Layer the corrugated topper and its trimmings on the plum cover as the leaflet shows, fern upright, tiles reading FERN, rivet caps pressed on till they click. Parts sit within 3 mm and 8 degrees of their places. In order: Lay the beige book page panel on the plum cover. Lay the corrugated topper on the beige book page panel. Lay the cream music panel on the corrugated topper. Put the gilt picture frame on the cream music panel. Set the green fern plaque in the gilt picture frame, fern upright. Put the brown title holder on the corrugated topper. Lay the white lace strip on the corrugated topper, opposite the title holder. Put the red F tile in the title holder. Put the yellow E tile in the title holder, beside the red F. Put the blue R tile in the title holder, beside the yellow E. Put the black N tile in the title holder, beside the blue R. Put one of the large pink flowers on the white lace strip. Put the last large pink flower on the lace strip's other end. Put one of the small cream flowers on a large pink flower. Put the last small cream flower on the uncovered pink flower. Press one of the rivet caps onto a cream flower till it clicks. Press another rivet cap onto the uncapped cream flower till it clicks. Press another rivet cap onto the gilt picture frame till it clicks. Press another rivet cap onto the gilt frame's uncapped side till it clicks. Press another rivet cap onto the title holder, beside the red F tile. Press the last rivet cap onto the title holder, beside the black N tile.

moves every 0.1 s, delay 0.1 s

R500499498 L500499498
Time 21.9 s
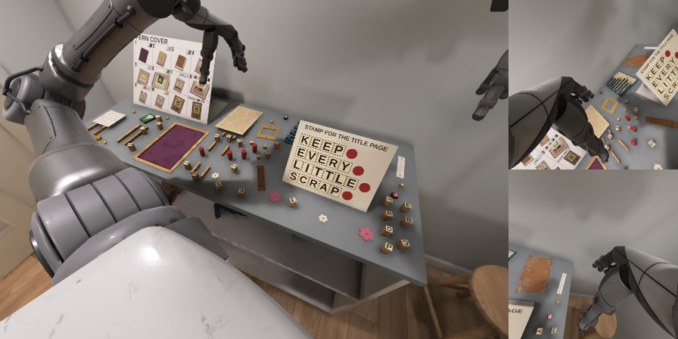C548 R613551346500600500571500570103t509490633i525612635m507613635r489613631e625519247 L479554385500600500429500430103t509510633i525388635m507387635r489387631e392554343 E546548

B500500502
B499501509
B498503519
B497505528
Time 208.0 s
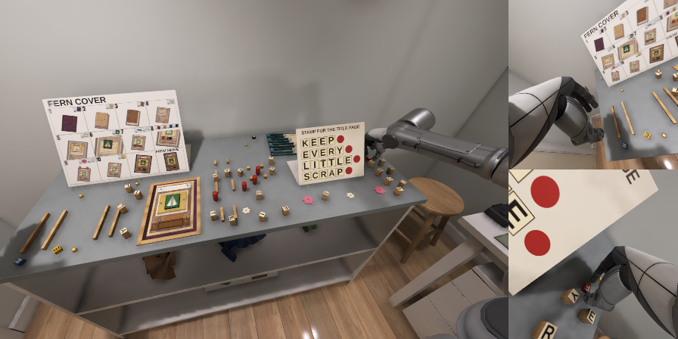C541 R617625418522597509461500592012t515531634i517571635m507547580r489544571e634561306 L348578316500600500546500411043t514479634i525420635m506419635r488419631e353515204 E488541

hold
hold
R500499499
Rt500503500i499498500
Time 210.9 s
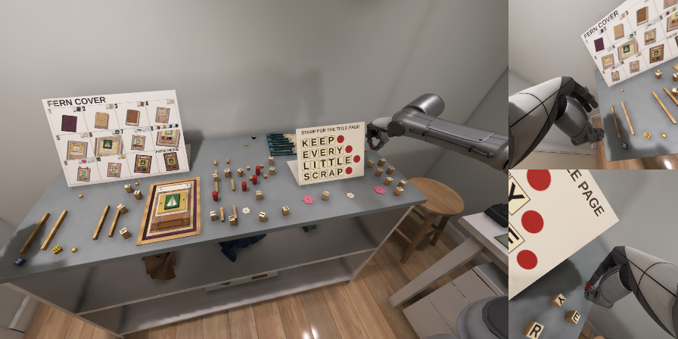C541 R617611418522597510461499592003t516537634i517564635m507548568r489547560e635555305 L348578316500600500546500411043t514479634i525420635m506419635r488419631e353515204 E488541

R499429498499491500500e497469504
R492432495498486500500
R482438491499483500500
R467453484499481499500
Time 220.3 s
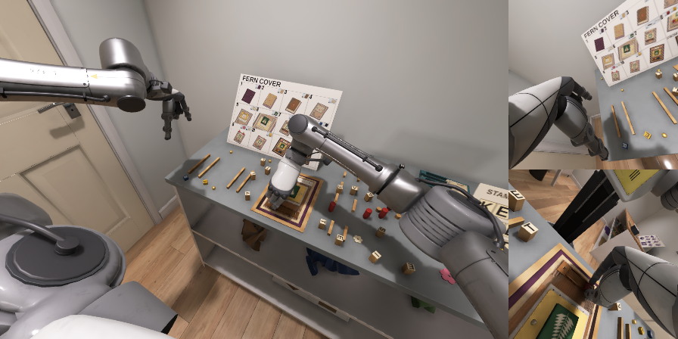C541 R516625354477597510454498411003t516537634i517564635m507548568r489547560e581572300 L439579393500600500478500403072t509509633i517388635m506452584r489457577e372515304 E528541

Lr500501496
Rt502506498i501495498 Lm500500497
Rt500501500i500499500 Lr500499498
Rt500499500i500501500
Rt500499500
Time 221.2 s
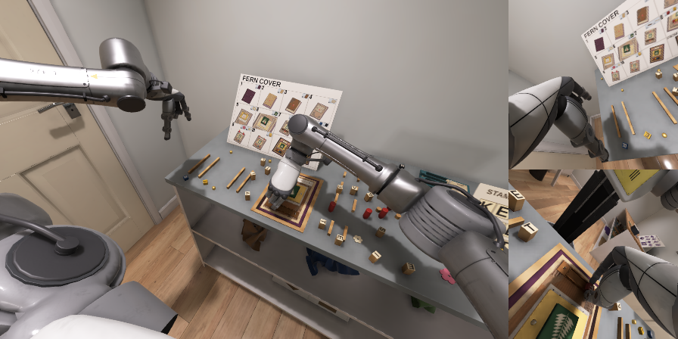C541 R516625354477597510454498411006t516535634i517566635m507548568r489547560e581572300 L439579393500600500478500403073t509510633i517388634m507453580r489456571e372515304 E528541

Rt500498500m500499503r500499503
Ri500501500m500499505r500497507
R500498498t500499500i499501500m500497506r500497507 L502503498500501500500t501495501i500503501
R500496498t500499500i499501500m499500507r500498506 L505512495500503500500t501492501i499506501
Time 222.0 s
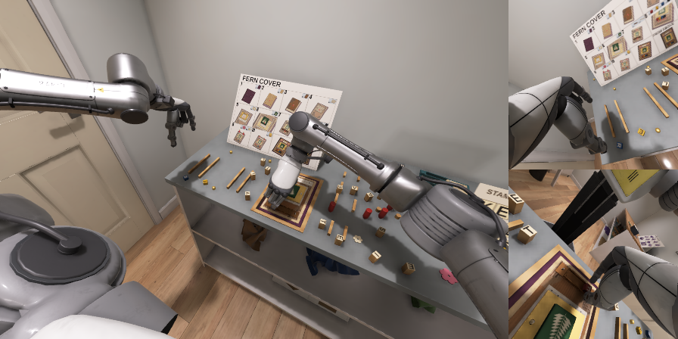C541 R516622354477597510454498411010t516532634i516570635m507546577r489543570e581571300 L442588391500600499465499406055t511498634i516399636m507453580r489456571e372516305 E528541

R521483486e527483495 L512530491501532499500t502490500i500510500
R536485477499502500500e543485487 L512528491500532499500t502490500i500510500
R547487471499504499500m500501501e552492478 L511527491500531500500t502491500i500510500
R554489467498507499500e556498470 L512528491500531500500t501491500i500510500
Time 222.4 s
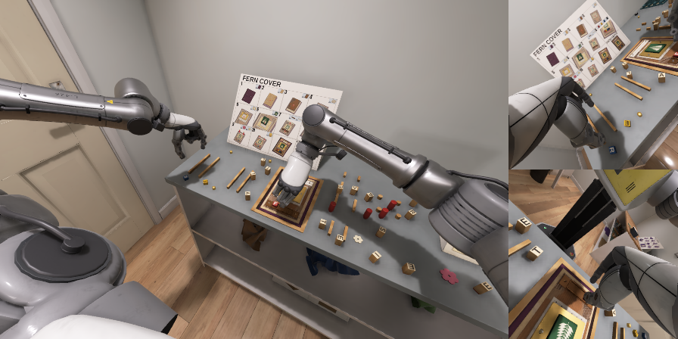C541 R524616349477597511453498412010t516532634i516570635m507546580r489544571e594566297 L447601388500600500427500432037t513486634i516412636m507453580r489456571e373520309 E528541

R555489465498509498500e554498466 L512529492500530500500t501492500i500511500
R555489465497510497500e551497462 L511531493500527500500t501493500i500511500
R555489465497511497500e548492460 L509529493500521500500t501492500i500506500
R555490465496512497500 L505522495500511500500t500500499i500504499
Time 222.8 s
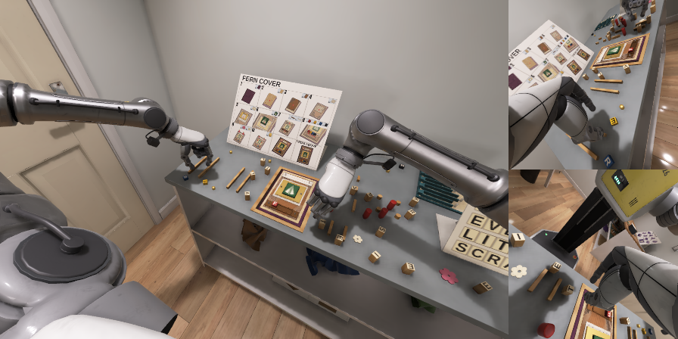C541 R547611336482598512442499418010t516532634i516570635m507547581r489544571e617564283 L452614385500600500405500468020t514476634i516425636m507453580r489456571e375528318 E528541

R556489464496513497500 L502513496t501488497i502515496m500500498r500500498
R556489464496513497500 L501506498t500499500i500502500m500499500r500501500
R556489465496513497500e534487450 Lt500499501m500500501r500500501
R556489466496514497500e529483451 Lt500498500i500501500m500500501r500500501
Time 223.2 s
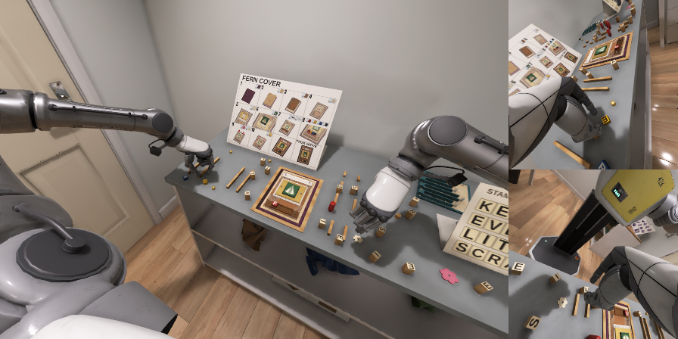C541 R570607322488599511428499430010t516532634i516570635m507547581r489544571e635560263 L453621384500600500403500477006t516467633i518436634m507453579r489457570e376532321 E528541

R556490466496514497500 L500499499t500500501i499498500
R555490465496513497500
R555489465495513497500
R556489465495513497500e513484453
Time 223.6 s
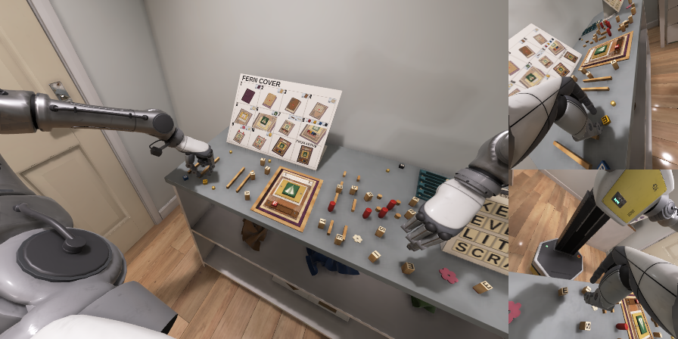C541 R593602308494599508416499445010t516532634i516570635m507547581r489544571e647554241 L453621384500600500403500477010t515469634i517431635m507453580r489457571e376532321 E528541

R556490466496512498500e510482456
R557490466496511498500e506481456
R555490465496510498500
R555489466497510498500
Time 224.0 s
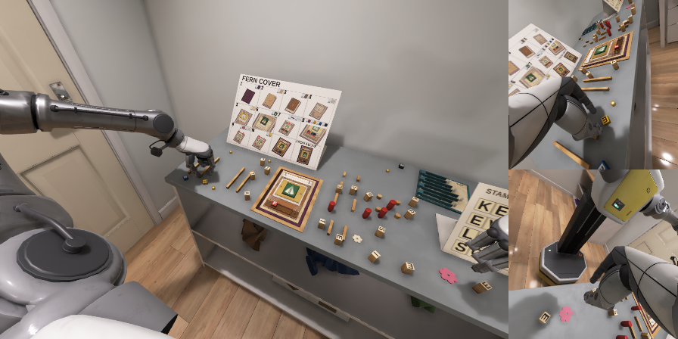C541 R616598295498600504408499461010t516532634i516570635m507547581r489544571e651546221 L453621384500600500403500477011t515470635i516430635m507453580r489457571e376532322 E528541

R552490468497507498500
R545492472498504499500
R535494478
R525495484
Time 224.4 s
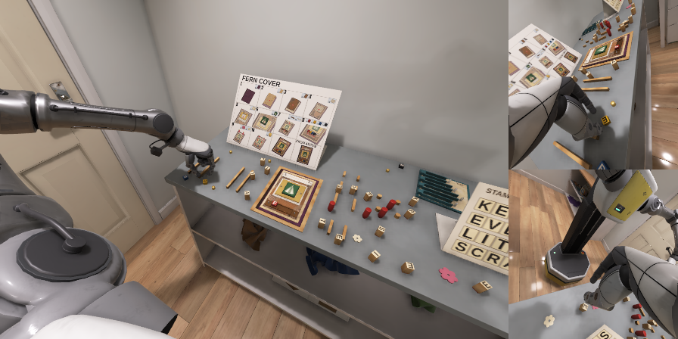C541 R637594282499600501404499471010t516532634i516570635m507547581r489544571e652541208 L453621385500600500403500477011t515470635i516430635m507453580r489457571e376532322 E528541

R516497490
R507498495
hold
hold
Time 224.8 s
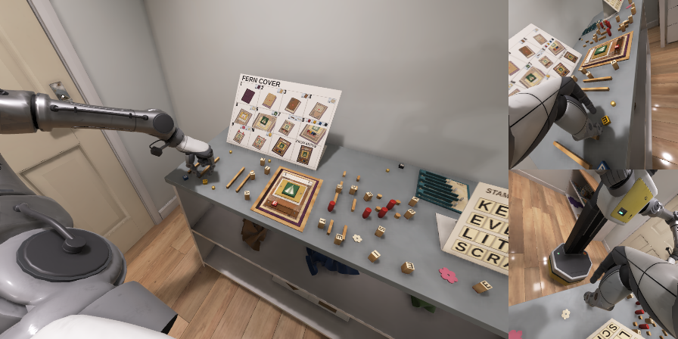C541 R645593277499600500404500471010t516532634i516570635m507547581r489544571e651540205 L453621385500600500403500477011t515470635i516430635m507453580r489457571e376532322 E528541

hold
hold
hold
R499500500
hold
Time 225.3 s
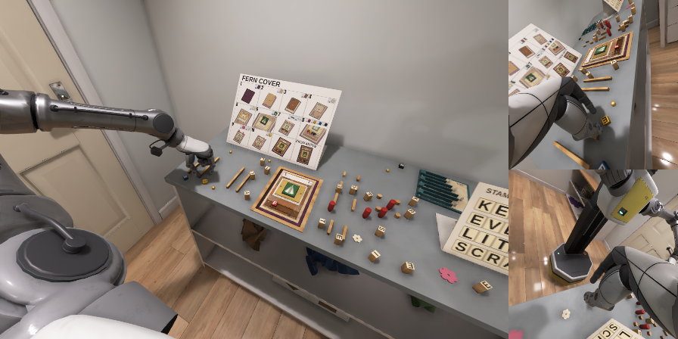C541 R645593278500600500404500471010t516532634i516570635m507547581r489544571e651540205 L453621384500600500403500477011t515470635i516430635m507453580r489457571e376532322 E528541

hold
hold
L500507495501501500500
L501514491
L500515492
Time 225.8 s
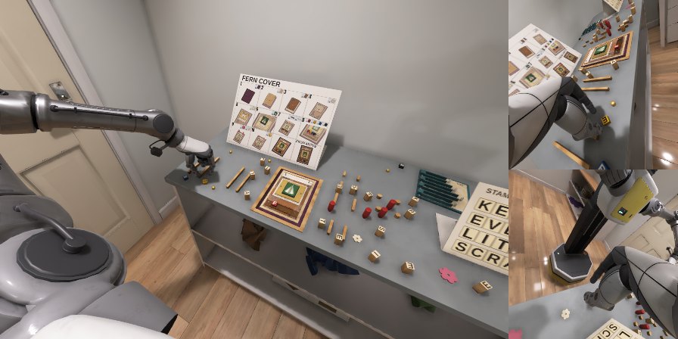C541 R645593278500600500404500471010t516532634i516570635m507547581r489544571e651540205 L453623384500600500402500478011t515470635i516430635m507453580r489457571e376533322 E528541

L500511496
L500506498
L500503499
hold
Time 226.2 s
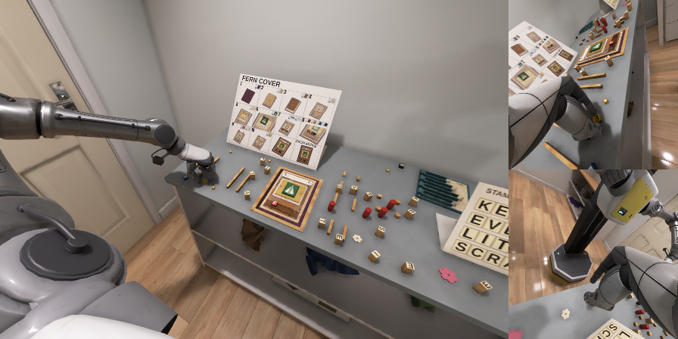C541 R645593278500600500404500471010t516532634i516570635m507547581r489544571e651540205 L453627382500600500402500478011t515470635i516430635m507453580r489457571e376534322 E528541

hold
Lt501497499i500501500
Lt501493500i500504501
Lt501494500i500504500
Lt501496500i501505500
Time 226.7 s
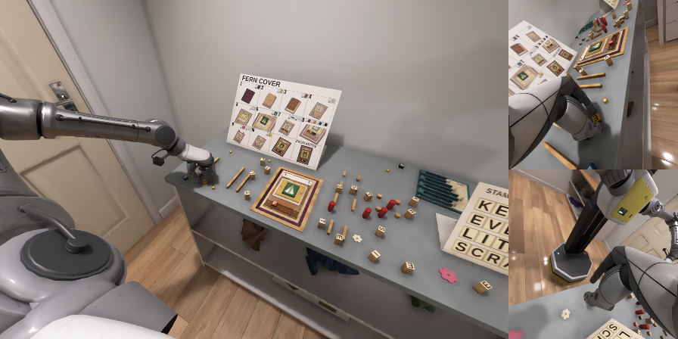C541 R645593278500600500404500471010t516532634i516570635m507547581r489544571e651540205 L453627382500600500402500478008t516467634i516431636m507453580r489457571e376535322 E528541

Lt501495500i501507500
Lt501496499i501505499
Lt501492497i501508497m500500497r500500497
Lt501488495i502511495
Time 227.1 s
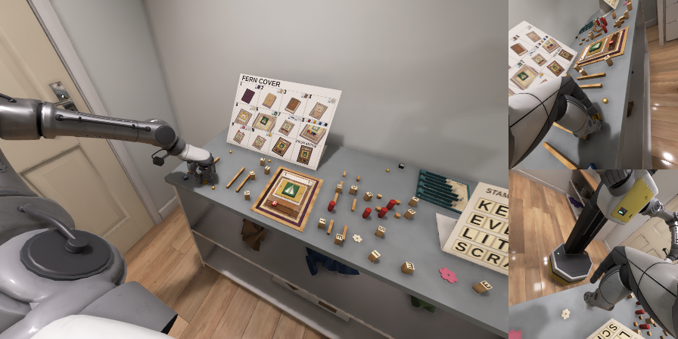C541 R645593278500600500404500471010t516532634i516570635m507547581r489544571e651540205 L453627382500600500402500478003t516464635i517435637m507453580r489457571e376535322 E528541

Lt501488496m500500496r500500497
L500497499t501488497i502511497m500500497r500500497
L500494499t501488497m500500497r500500497
L499491499t501488497m500500497r500500497
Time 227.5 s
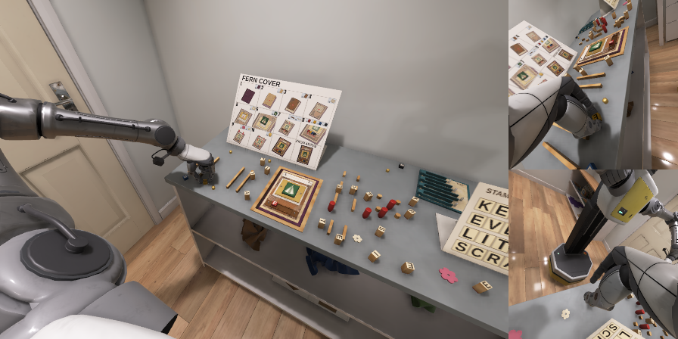C541 R645593278500600500404500471010t516532634i516570635m507547581r489544571e651540205 L453627382500600500402500478002t516463634i517435635m507453576r489457567e376535322 E528541

L499490499
L500489499t501489497i501512496m500500497r500499497
L500489499
Lt501489497m500500497r500499497
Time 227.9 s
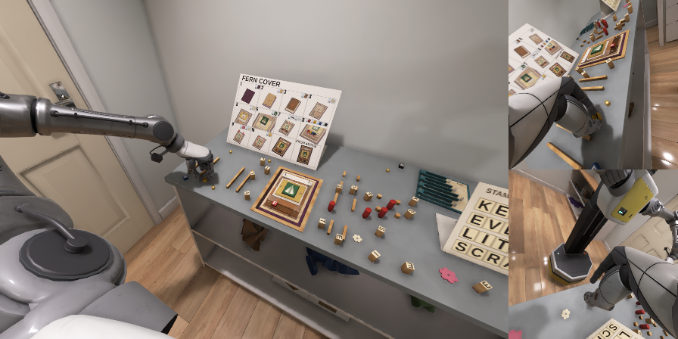C541 R645593278500600500404500471010t516532634i516570635m507547581r489544571e651540205 L453623382500600501402500478002t516462634i517435636m507453573r489456564e376533321 E528541

hold
Lt501488496m500500497r500499498
hold
L500497499
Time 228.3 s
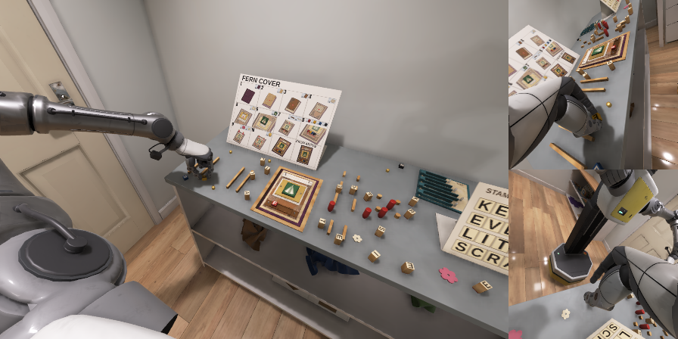C541 R645593278500600500404500471010t516532634i516570635m507547581r489544571e651540205 L453622382500600500402500478002t516462634i517435636m507452569r489455561e375532321 E528541

L505488497500501500500t501489496m500499499r500499500
L512479494500504501500
L524481488500515502500
L534488483500527502500
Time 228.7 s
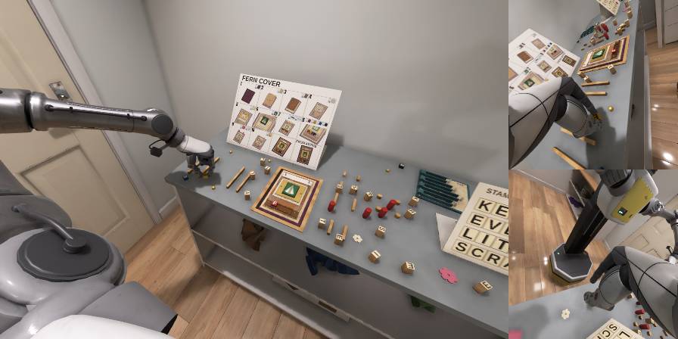C541 R645593278500600500404500471010t516532634i516570635m507547581r489544571e652540205 L456618381500600500402500481003t516463634i517435636m507452568r489454560e376531321 E528541

L538495482499534502500e522519531
L536498484500536503500
L533499484500537503500
L530500484500536503500
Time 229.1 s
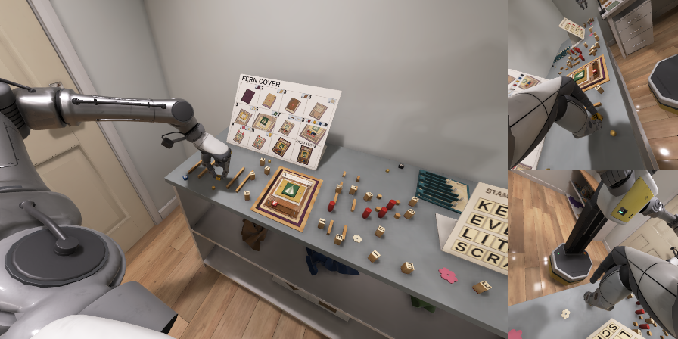C541 R645593278500600500404500471010t516532634i516570635m507547581r489544571e651540205 L470615375496600502403496524003t516463634i517435636m507451568r489454560e383537331 E528541

L529499485501536502500
L529499485501536502500
L528499485502536502500
L528499486502536502500e542512527
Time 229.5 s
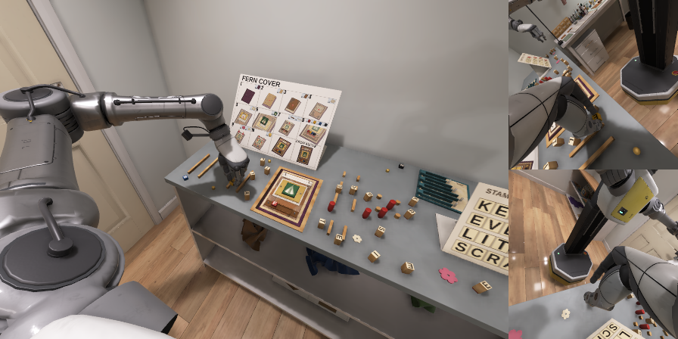C541 R645593278500600500404500471010t516532634i516570635m507547581r489544571e651540205 L482615369495600506428493569003t516463634i517435636m507451568r489454560e396546343 E528541

L528499485502536502500
L528500485503536502500
L528500485503536501500
L529499485503536501500
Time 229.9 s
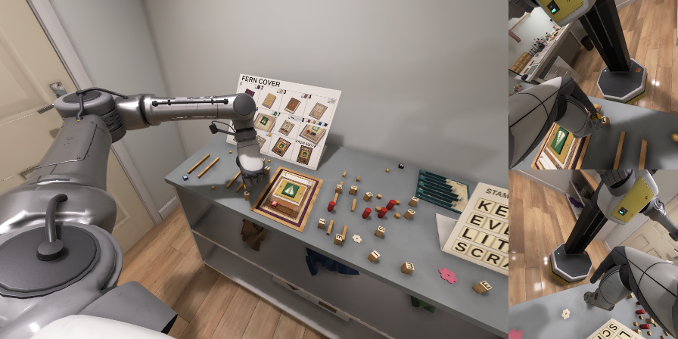C541 R645593278500600500404500471010t516532634i516570635m507547581r489544571e651540205 L494615363497599511473488596003t516463634i517435636m507451568r489454560e412551353 E528541

L531499484503535501500
L533500482503534500500
L535503481502530500500e550505510
Re500499502 L534506482502524500500e546505507
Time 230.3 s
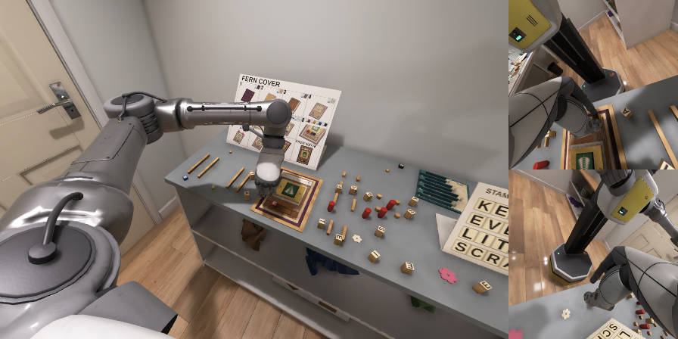C541 R645594278500600500404500471010t516532634i516570635m507547581r489544571e651540205 L507615357504599515524484596003t516463634i517435636m507451568r489454560e431555359 E528541

L524509488502514500500e532509503
L511511494
R497499499 L502510497
L500503499
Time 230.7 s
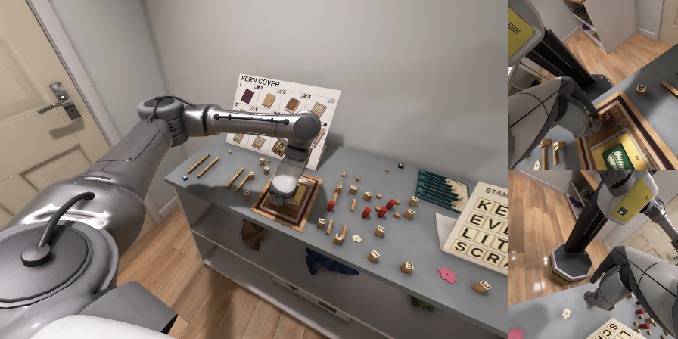C541 R645594278500600500404500471010t516532634i516570635m507547581r489544571e650540205 L518619352507598516545483587003t516463634i517435636m507451568r489454560e444558361 E528541

L500500499500500499500
hold
hold
hold
